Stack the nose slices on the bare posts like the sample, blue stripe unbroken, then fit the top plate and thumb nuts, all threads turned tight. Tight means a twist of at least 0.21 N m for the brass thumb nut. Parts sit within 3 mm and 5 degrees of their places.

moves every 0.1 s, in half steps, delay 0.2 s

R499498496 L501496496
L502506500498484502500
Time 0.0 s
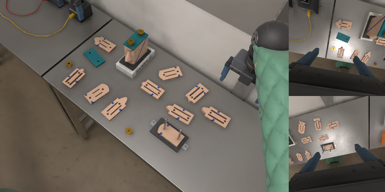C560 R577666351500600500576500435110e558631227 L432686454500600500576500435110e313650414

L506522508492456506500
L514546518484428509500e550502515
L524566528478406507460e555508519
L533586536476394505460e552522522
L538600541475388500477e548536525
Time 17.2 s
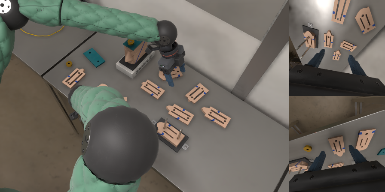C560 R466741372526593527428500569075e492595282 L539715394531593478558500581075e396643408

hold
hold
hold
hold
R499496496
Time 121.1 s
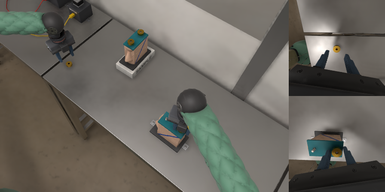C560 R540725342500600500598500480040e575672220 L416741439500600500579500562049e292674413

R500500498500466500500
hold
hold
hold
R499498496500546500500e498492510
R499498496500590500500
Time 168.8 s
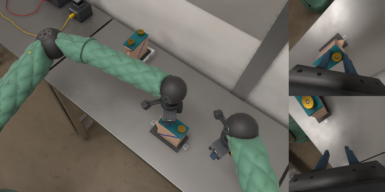C560 R570716318500600500583500555050e566652191 L527725353500600500476500597040e416685412

L496496499500386500500
L496498501500386500500e505488495
L496498501500384500500
L498496500500384500500e503482495
L498498500500388500500
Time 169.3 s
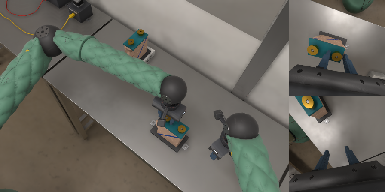C560 R570716318500600500583500555050e566652191 L527725354500600500408500540040e415680412

L498496500500386500500
L496496499500386500500e508490494
L496496499500386500500
L496496499500386500500e504478493
L498496500500386500500
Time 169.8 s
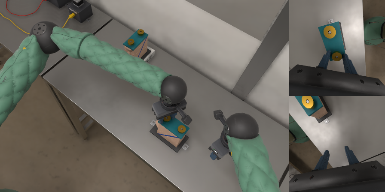C560 R570716318500600500583500555050e566652191 L527725353500600500418500443040e414675411

L498496500500386500500
L496498499500386500500e504482493
L496496501500388500500
L496496501500386500500
L498496500500388500500e507480489
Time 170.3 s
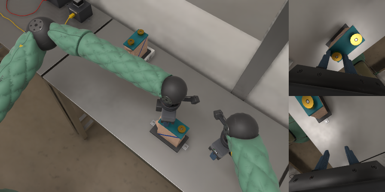C560 R570716318500600500583500555050e566652191 L527725353500600500506500400040e413668410

L498496500500386498500
L498496500500386498500e507474487
L496498499500386500500
L496496499500384500500e509474486
L498496500500378500500
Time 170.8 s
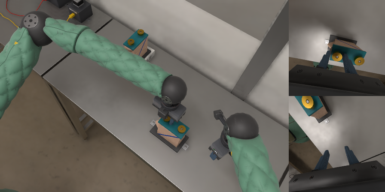C560 R570716318500600500583500555050e566652191 L527725353500600500588500452040e413660408

L498496500500380498500e508470483
L496498499500382498500
L496496499500380500460e507466479
L496496499500416500500
L498496500500460500500
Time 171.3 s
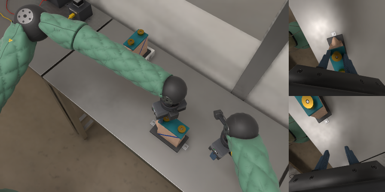C560 R570716318500600500583500555050e566652191 L527725353500600500584500554040e412650404

hold
hold
hold
L496496499500548498500
L496496499500594498500e511544515
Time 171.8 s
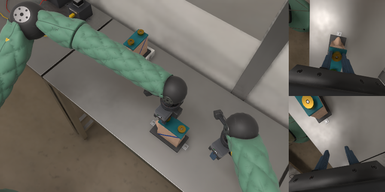C560 R570716318500600500583500555050e566652191 L527725353499600500565500576029e412648403

L496496499500616500500
L496496499500620500500e513550515
L496496499498618500500
L496496499498618500500e514546511
L496496499500620500500
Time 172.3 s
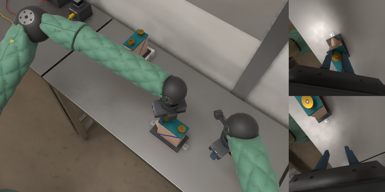C560 R570716318500600500583500555050e566652191 L527725354500600501600500501029e412658407

L496496499500620500500e515542507
L496496499500620500500
L496496499500618500500e515542506
L494496499500618500500
L494496499500614500500e516540504
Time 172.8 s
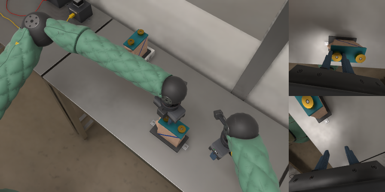C560 R570716318500600500583500555050e566652191 L527725353500600500549500413029e413666410

L494496499500614500500
L494496501500614500500e514532501
L494496501500614500500
L496496501500616500500
L496496501500614500500e515530499
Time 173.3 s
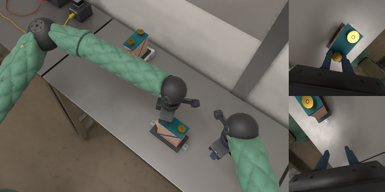C560 R570716318500600500583500555050e566652191 L527725353500600500451500413029e414674411

L496496501500612500500
L496496501502616500500
L496496501502616500500e513528499
L496496501500614500500
L496496501500616500500e511522498
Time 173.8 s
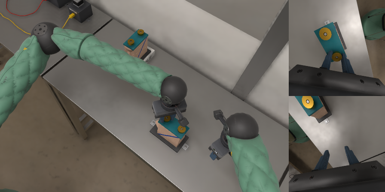C560 R570716318500600500583500555050e566652191 L527725353500600500400500495029e415680412

L496496501500614500500
L496496501500614500500e511524498
L496496501500614500500
L496496501500616500500e513524497
L496498501500602500500
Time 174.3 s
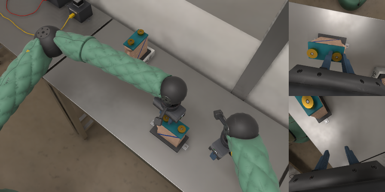C560 R570716318500600500583500555050e566652191 L527725353500600500443500582030e416684412

L498498500500560498500
hold
L498498500500504500500
hold
L498498500500512500500
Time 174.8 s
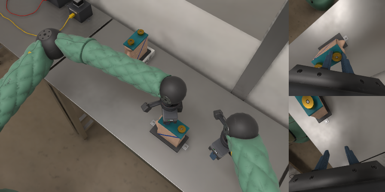C560 R570716318500600500583500555050e566652191 L527725353500600500496500600027e416687413

L498498500500538500500e509508496
L498498500500556500500
L498498500500542500500
L498498500500518500500
hold
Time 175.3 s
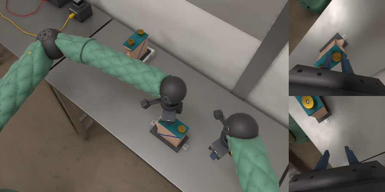C560 R570716318500600500583500555050e567652191 L527725353500600500521500598027e416687413

hold
L498498500500504500513
hold
hold
hold
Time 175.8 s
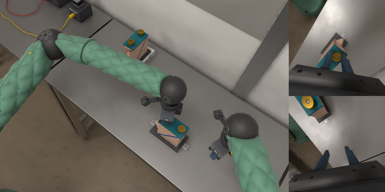C560 R570716318500600500583500555050e567652191 L527725353500600500524500597038e417687413

L496496499
hold
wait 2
L496498499500454500500e507500495
L496498499500406500500
L498496500500386500500e505488495
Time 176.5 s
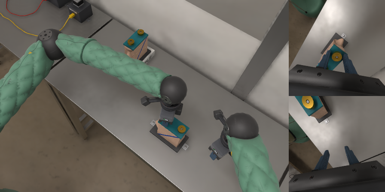C560 R570716318500600500583500555050e566652191 L527725353500600500522500597040e416687413

L498494500500386500500
L496494499500386500500e505488495
L496498501500384500500
L498498502500382500500e505488495
L498498500500386500460
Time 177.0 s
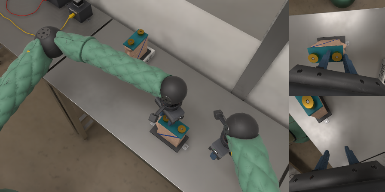C560 R570716318500600500583500555050e566652191 L527725353500600500429500570040e416683412

L496496499500414500500
L496498499500458500500
hold
hold
hold
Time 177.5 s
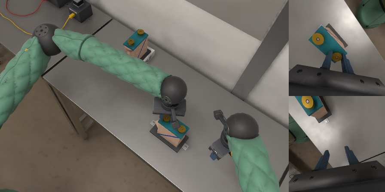C560 R570716318500600500583500555050e566652191 L527725353500600500400500507028e415680412

L496496501500540500500e509506496
L496496501500582500500
L496496499500602500500
L496496499500606498500e511522498
L496496499500608498500
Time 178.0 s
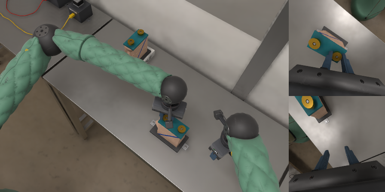C560 R570716318500600500583500555050e566652191 L527725353500600500412500548028e415682412

L496498499500600500500
L496498499500566500500
hold
L496498501500506500500
hold
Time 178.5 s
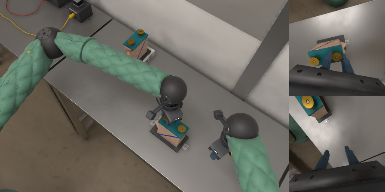C560 R570716318500600500583500555050e566652191 L527725353500600500461500592028e416685412

hold
L496498499500526500500
L496498499500550500500e509508496
L498498500500542498500
hold
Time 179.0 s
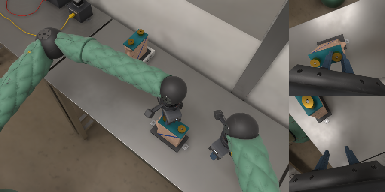C560 R570716318500600500583500555050e566652191 L527725353500600500476500597028e416686412

hold
hold
L496498501500504500521
hold
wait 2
L498496500
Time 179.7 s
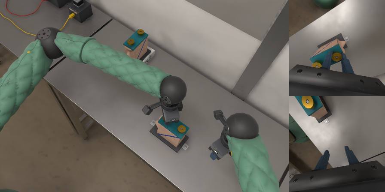C560 R570716318500600500583500555050e566652191 L527725353500600500484500599041e416686413

hold
hold
hold
L488470506
L478444515
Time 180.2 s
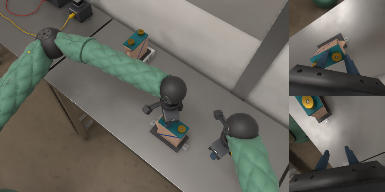C560 R570716318500600500583500555050e566652191 L527725353500600500485500599049e416686413

L456426539
L434430563e441476525
L420446580e421482533
L415468585
L418492580
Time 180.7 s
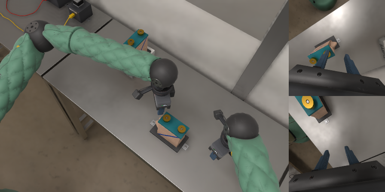C560 R570716318500600500583500555050e566652191 L515711365501600500485500599049e402679418

L428506572
L448522548
L469528526e473518510
L488524509e495512503
L495512503502500500500
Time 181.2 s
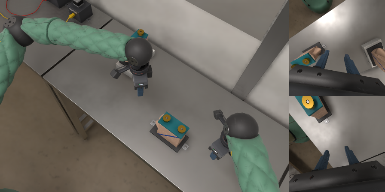C560 R570716318500600500583500555050e566652191 L500714381500600500485500599049e384683425

L496506501
L496500501
hold
hold
hold
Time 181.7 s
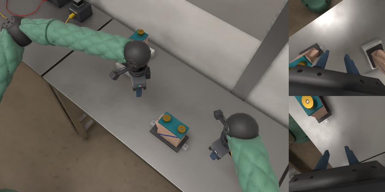C560 R570716318500600500583500555050e566652191 L499716381500600500485500599049e383684425

hold
hold
hold
hold
hold
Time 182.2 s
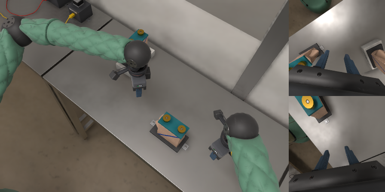C560 R570716318500600500583500555050e566652191 L499716381500600500485500599049e383684425

hold
hold
hold
hold
hold
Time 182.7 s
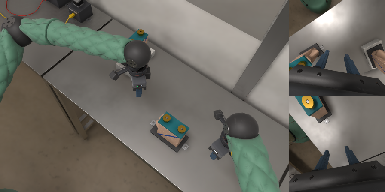C560 R570716318500600500583500555050e566652191 L499716381500600500485500599049e383684425

done
